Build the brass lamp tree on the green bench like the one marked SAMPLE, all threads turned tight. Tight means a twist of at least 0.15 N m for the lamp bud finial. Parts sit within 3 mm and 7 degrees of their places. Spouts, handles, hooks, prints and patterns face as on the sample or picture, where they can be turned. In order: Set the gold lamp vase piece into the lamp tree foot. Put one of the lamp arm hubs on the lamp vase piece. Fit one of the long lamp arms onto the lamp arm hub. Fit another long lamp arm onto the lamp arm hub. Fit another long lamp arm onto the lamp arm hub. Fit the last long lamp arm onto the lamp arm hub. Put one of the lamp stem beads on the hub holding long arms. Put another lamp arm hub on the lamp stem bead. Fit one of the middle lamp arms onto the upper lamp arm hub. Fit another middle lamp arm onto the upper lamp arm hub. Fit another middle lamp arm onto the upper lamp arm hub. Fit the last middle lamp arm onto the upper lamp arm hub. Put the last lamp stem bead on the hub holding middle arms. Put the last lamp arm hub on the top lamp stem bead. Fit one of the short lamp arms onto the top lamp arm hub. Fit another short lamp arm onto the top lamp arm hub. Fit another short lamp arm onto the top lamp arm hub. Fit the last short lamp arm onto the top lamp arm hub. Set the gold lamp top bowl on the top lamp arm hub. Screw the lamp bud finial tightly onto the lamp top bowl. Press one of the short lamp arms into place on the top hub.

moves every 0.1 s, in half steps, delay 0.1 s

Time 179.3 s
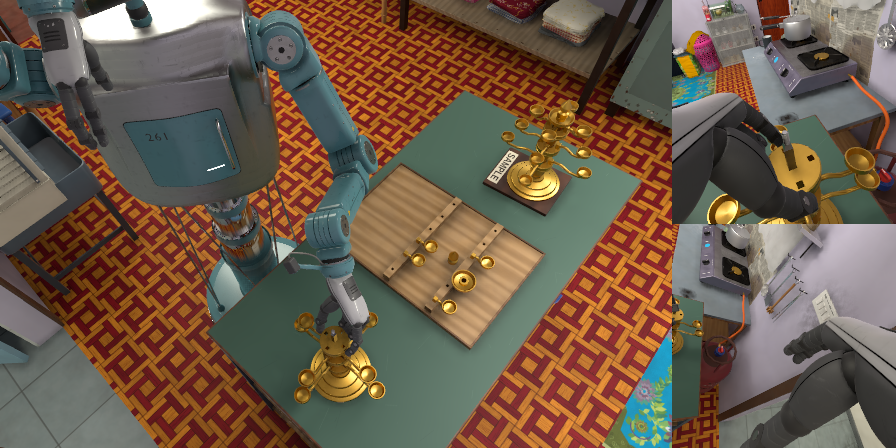C557 R406621380500600500515500401096t515488623i521606624m504606625e332587391 L486725328466585461423499564039t515491624i515419625m507456563e496712429

Lt500508500i500491500m500501504
Lt500506500m500500506
Lt500503500m500500506
Lm500500506
L503494503m500500505
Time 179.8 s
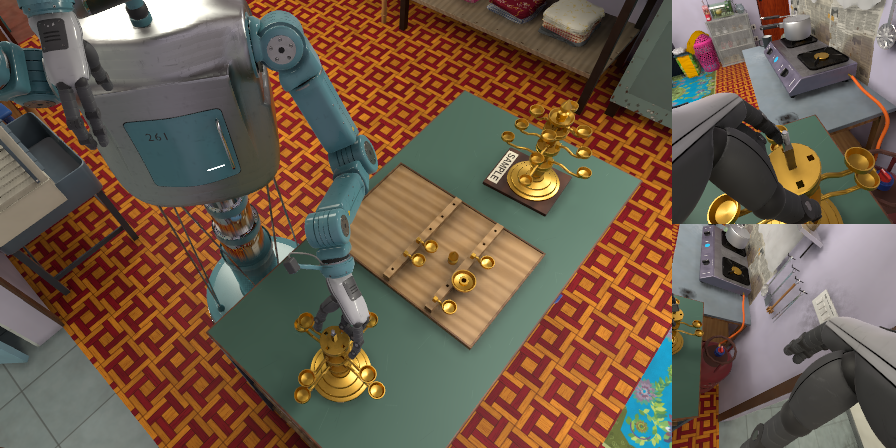C557 R406621380500600500515500401096t515488623i521606624m504606625e332587391 L486725328466585461423499564048t515497624i515411625m507456569e496712429

L506486508m500500504
L515478514502500499500
L529474522505500497500
L548480531508498494500
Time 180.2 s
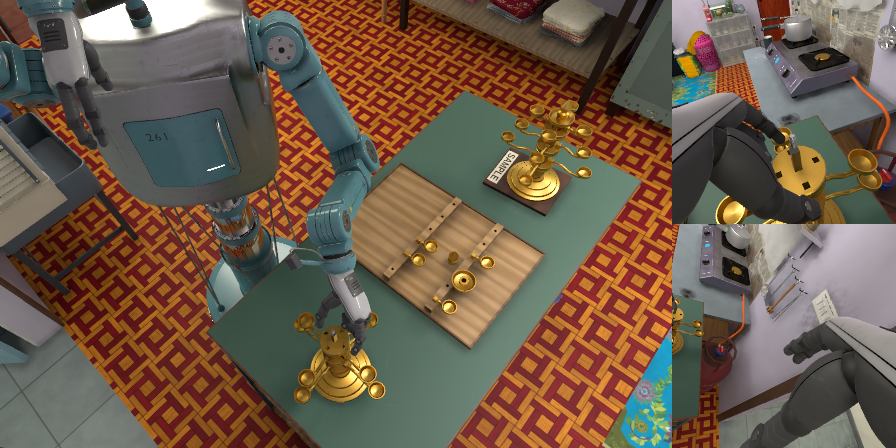C557 R406621380500600500515500401096t515488623i521606624m504606625e332587391 L488722330466586461423499564048t515497624i515411625m507456574e499711430

L567496538513496489500m500500501
L580512542520494487500e546476522
L592522543525494484500
L596530544530492479500
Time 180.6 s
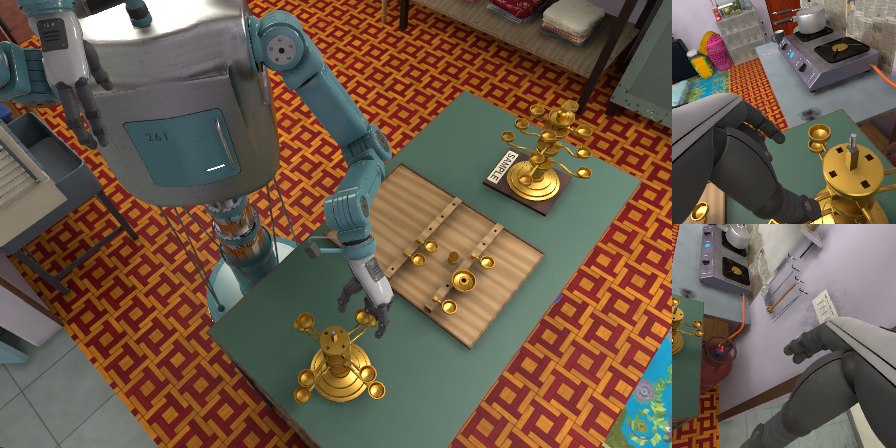C557 R406621380500600500515500401096t515488623i521606624m504606625e332587391 L503722338475592470421498562048t515497624i515411625m507456574e508706435

L596536544533492478500
L595542541535490478500
L595548541537490479500
L591552538535490478500
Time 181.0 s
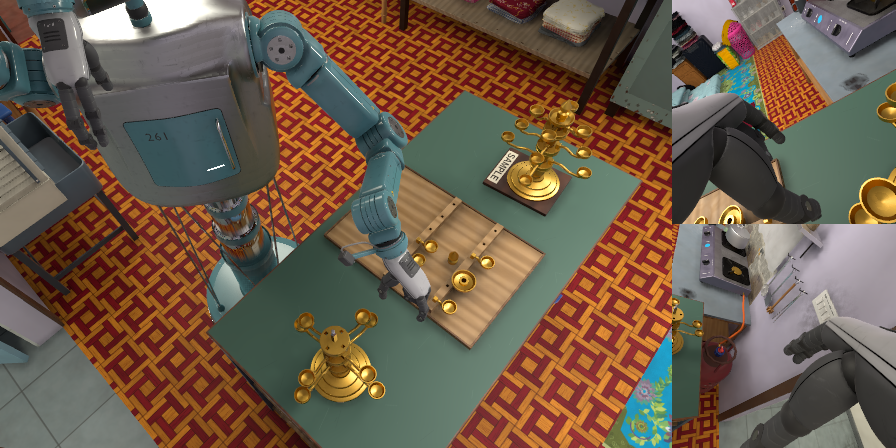C557 R406621380500600500515500401096t515488623i521606624m504606625e332587391 L524730348491599492417496556048t515497624i515411625m507456574e514701436

L586556537534492480500
L576560532529492483500
L563560527524494486500
L550560521520494489500
